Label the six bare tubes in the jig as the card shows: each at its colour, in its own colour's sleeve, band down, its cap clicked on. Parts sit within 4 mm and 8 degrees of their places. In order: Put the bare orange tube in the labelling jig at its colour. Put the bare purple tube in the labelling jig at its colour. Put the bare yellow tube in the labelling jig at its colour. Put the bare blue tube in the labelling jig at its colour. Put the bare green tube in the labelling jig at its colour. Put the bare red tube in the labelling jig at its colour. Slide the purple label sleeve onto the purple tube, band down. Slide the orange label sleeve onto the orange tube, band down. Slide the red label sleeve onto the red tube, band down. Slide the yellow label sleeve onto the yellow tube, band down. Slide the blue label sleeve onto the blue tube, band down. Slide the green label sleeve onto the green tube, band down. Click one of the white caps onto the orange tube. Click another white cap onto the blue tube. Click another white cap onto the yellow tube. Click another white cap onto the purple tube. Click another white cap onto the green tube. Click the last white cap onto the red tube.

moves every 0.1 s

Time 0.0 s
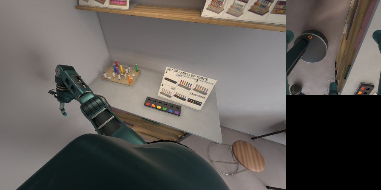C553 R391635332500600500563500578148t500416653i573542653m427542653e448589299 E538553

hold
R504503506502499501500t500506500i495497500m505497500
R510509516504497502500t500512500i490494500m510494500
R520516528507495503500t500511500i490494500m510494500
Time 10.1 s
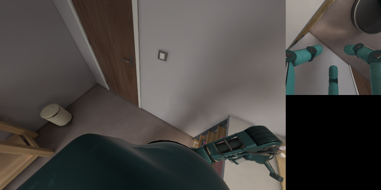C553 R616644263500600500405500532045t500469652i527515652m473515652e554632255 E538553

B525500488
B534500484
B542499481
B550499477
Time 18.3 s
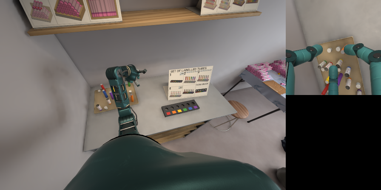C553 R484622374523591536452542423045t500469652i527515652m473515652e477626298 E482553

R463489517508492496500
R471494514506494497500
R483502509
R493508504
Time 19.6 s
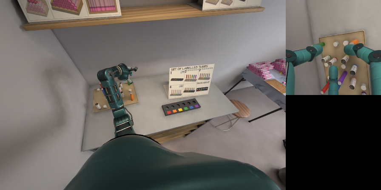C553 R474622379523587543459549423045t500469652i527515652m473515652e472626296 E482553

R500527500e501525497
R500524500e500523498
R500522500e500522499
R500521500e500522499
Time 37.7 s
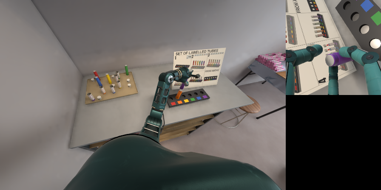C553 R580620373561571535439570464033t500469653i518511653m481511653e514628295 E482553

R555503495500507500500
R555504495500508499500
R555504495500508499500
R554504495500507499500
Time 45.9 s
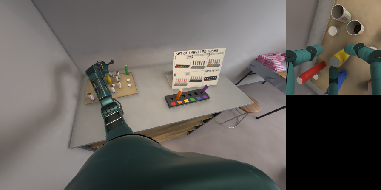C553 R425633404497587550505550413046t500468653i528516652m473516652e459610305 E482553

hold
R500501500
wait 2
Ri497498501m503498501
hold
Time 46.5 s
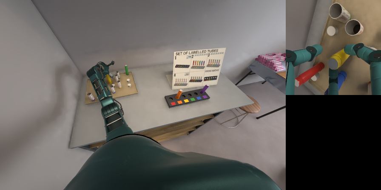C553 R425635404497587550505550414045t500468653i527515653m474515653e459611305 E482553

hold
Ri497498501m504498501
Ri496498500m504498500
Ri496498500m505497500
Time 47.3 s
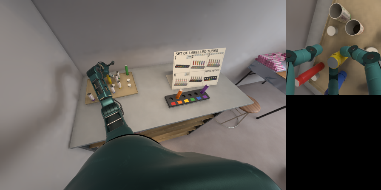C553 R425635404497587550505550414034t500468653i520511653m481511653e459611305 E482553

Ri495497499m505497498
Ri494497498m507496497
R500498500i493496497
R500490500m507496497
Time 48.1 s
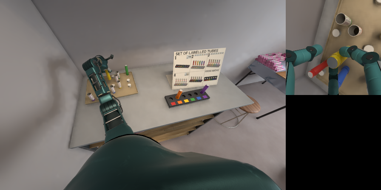C553 R428620403499587550501550413033t500468653i519511653m482511653e458607307 E482553

R531459492500513500500
R541468489500515500500
R549479487500517499500
R552488486499518499500
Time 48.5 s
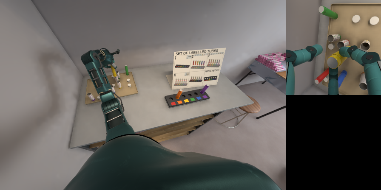C553 R446608398511587549482550415033t500468653i519511653m482511653e460606309 E482553

R553493486499517499500
R554495486499517500500
R555496485500516500500
R555495485500516499500
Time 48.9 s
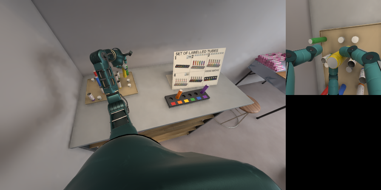C553 R468605392521587545462550422033t500468653i519511653m482511653e466610309 E482553

R555496485499515499500
R554495486499514499500
R554495486500514499500
R554495486500513499500
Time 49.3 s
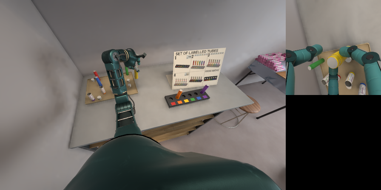C553 R491603386530587540448550431033t500468653i519511653m482511653e474613310 E482553

R554495485499512500500
R553495485499512500500
R554495486500511500500
R553495486500510499500
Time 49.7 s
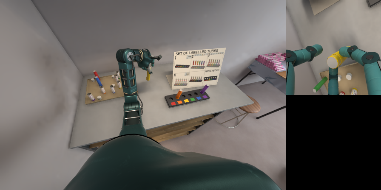C553 R513601379536587535437550440033t500468653i519511653m482511653e485614311 E482553

R554494486500510499500
R554494485500510500500
R554494485500509500500
R553495486500508500500
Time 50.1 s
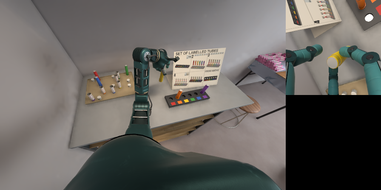C553 R536599373540587529430550449033t500468653i518511653m482511653e496613312 E482553

R553494486500507499500
R554494485500506499500
R554495485500505500500
R554497485500505500500
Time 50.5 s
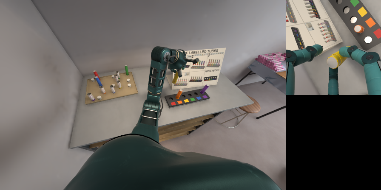C553 R558597366542587526426550455033t500468653i518511653m482511653e510612311 E482553

R553502486500504499500
R549514487500503499500
R543527488500502500500
R531540491500502500500
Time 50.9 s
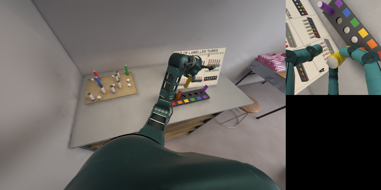C553 R576602362544587524424550457033t500468653i518511653m482511653e521614305 E482553

R519548494
R508549497
R502543499
R499532500
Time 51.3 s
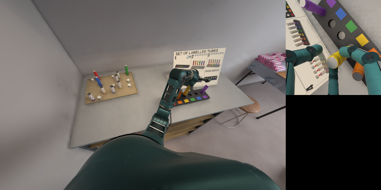C553 R581623360544587523424550458033t500468653i518511653m482511653e520625296 E482553

R499520500
R500509500
hold
hold
hold
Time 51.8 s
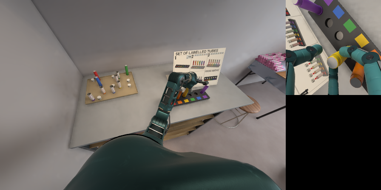C553 R581627360544587523424550458033t500468653i518511653m482511653e519627293 E482553

R500501499
R500502498
R500504499
R500505500
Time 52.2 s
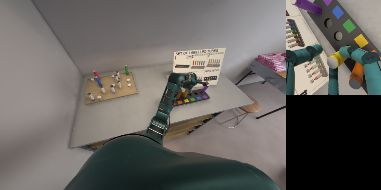C553 R581628360544587524424550458033t500468653i518511653m482511653e519628293 E482553

R500506500
R500506500
R500507500
R500508500
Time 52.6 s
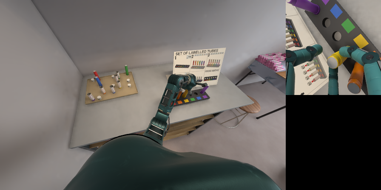C553 R581631360544587523424550458033t500468653i518511653m482511653e518629292 E482553

R500507500
R500506499
hold
hold
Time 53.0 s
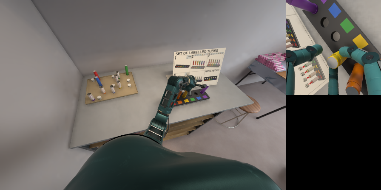C553 R581633359544587523424550458033t500468653i518511653m482511653e518630290 E482553

R500501500
hold
Ri499499499m505497498
Ri499500500m502499499
Rt500499500i501500500m499500500
Rt500498500m498501500
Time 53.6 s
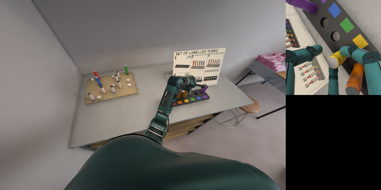C553 R581633359544587523424550458034t500468653i519511653m481511653e518630290 E482553

R500500500t500497500i501501500m498501500
Rt500497500i502501500m498501500
R500498500t500496500i504502500m496502500
R500490500t500499500
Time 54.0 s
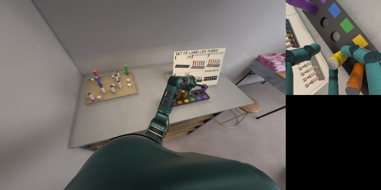C553 R581632359544587523424550458042t500464653i522513653m478513653e518630290 E482553

R500479501t500501500i505503500m495503500
R500465501t500504500i505503500m495503500
R499455501t500504500i504502499
R496448500501500499500t500503500m498501499
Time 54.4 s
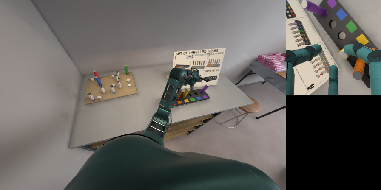C553 R581617360544587524424550458047t500468653i527516653m473516653e520624296 E482553

R491446501
R480450503501499499500
R468459506501499498500
R456473508501498497500
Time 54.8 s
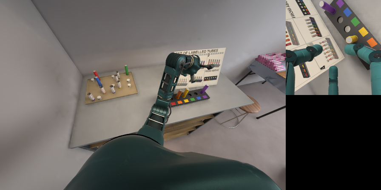C553 R571598361546585526426553459047t500469653i528516652m473516652e520615306 E482553

R448486510501498498500
R445497510501497498500
R445503510501496498500
R445505509501496497500
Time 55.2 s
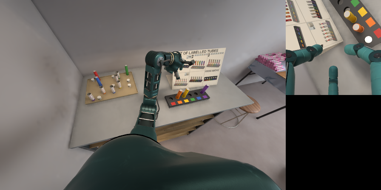C553 R549597366548583530430556456047t500469653i528516652m473516652e506616309 E482553

R444506509501496497500
R444506509502495498500
R444506510502494498500
R445505510501493498500
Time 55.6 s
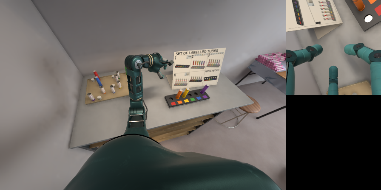C553 R525599370549580535436560452047t500469653i528516652m473516652e491619307 E482553

R445505510501493498500
R445505509502493498500
R445506509502492498500
R445506509502492498500
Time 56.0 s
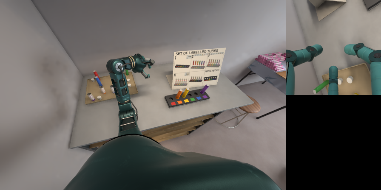C553 R503601374547577543443563447047t500469653i528516652m473516652e478621304 E482553

R445506509502492498500
R445505510502491498500
R446505510502490499500
R446505509503490499500
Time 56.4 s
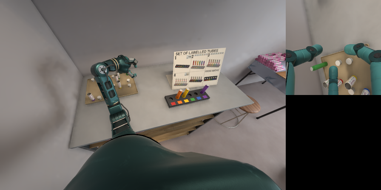C553 R483603378544575549451566443047t500469653i528516652m473516652e467621300 E482553

R445505509503490499500
R445505509503489498500
R445505509502488498500
R446506509503488499500
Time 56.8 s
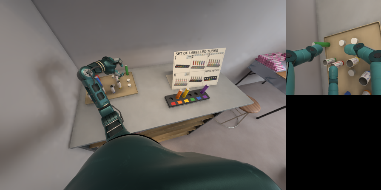C553 R457605383537572559464570438047t500469653i528516652m473516652e459619297 E482553

R446505510503488500500
R446505510503487499500
R445505509503487499500
R445506509503487500500
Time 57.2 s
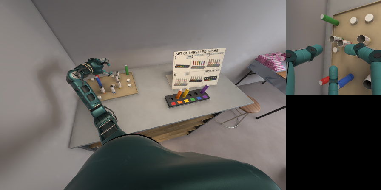C553 R434608388527568568476573436047t500469653i528516652m473516652e451616295 E482553

R446507509503486500500
R448511509503486500500
R451516509503486500500
R460523507503488500500
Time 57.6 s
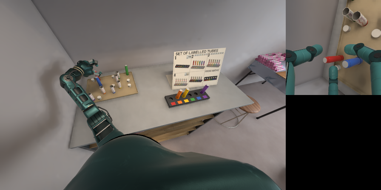C553 R412613392514565574489576436047t500469653i528516652m473516652e446612293 E482553

R472529505502491500500
R485527502501495500500
R495519501
R500509501
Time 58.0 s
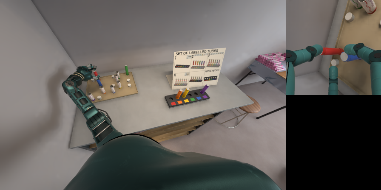C553 R406622393509565576493576436047t500469653i528516652m473516652e445613292 E482553

R501503501
hold
hold
R500508501
R500517502
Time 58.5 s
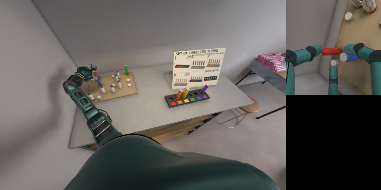C553 R406624393509564576492576436047t500469653i528516652m473516652e445613292 E482553

R501524502
R501523502
R500519501
R500512500
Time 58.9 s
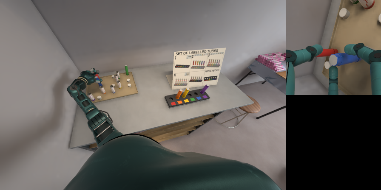C553 R406633394509564576492576436047t500469653i528516652m473516652e446614292 E482553

hold
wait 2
R500500500
Ri497498501m503498501
hold
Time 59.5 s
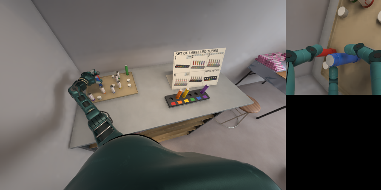C553 R406634394509564576492576436046t500469653i527516653m473516652e446614292 E482553

hold
Ri496498500m503498501
Ri496498500m504498500
Ri496498500m504498500
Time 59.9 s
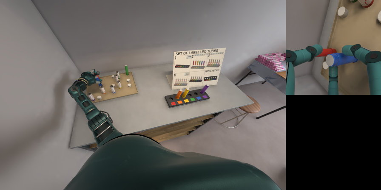C553 R406634394509564576492576436040t500469653i523513653m477513654e446614292 E482553

Ri495497499m505497499
Ri495497499m505497499
hold
Ri496498499m504498499
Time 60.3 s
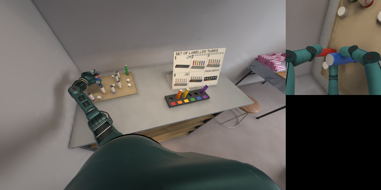C553 R406634394509565576492576436034t500469653i519511653m481511653e446614292 E482553

Ri495497499m505497499
hold
Ri494497498m506496498
R500498500i493496497m507496497
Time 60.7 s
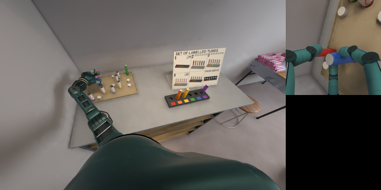C553 R406634394509565576492576436033t500469653i519511654m481511654e446614292 E482553

R500490500
R501480500
R504467500
R510458499500501500500
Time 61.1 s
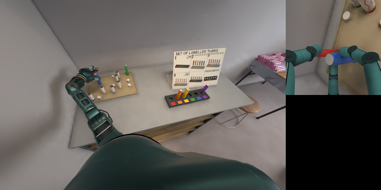C553 R408624394509564576492576436033t500469653i518511653m482511653e446614292 E482553

R522456497500503500500
R533460496500505500500
R544471495500506500500
R550481494500506500500
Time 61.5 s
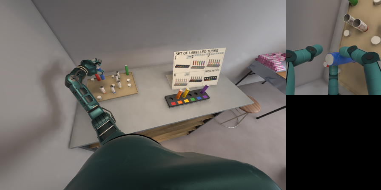C553 R422610392514565575488576437033t500469653i518511653m482511653e449616293 E482553

R553491493500506500500
R554495493500507500500
R555498493500507499500
R555498493500507499500
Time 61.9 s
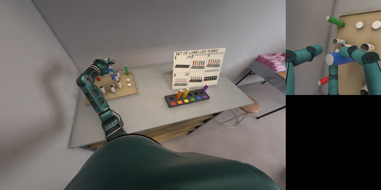C553 R445608388521564574483577438033t500469653i518511653m482511653e459623292 E482553

R555498493500507500500
R555498493500507500500
R555498493500507499500
R554498494500506499500
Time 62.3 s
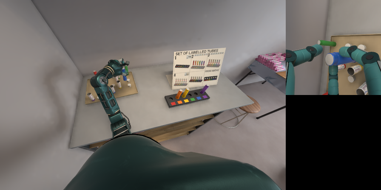C553 R468607385528564572477577440033t500469653i518511653m482511653e468629291 E482553

R554498494500506500500
R555498493500507500500
R555497493500507500500
R555498493500507500500
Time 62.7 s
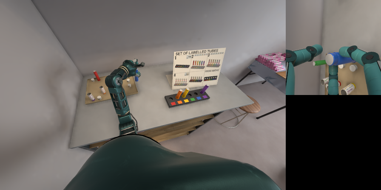C553 R491606382534564569472577442033t500469653i518511653m482511653e478632291 E482553

R555498493500507500500
R555498493500507500500
R554497493500506499500
R554497493500506499500
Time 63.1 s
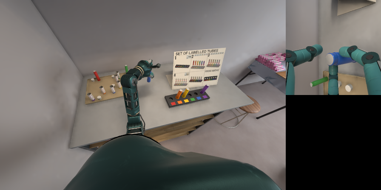C553 R514605379540564565467577445033t500469653i518511653m482511653e488633291 E482553

R554497493500507500500
R555498493500507500500
R555498493500507500500
R555498493500506500500
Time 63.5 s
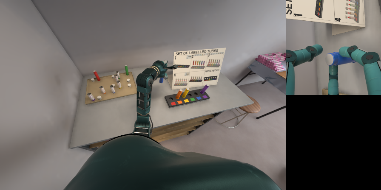C553 R537604376546565561461576448033t500469653i518511653m482511653e498633291 E482553

R554497493500506500500
R554497493500507499500
R554498493500507499500
R555498493500506500500
